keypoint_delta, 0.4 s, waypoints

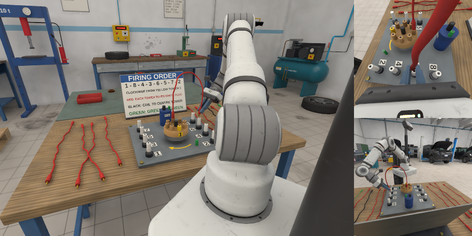R 127 352 898, -58 74 -33, -51 -1 86, 12. Base. Camera 475, 0 40 91, 100 0 0

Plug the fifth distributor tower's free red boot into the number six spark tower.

R497505501495499511507500490 B500500500
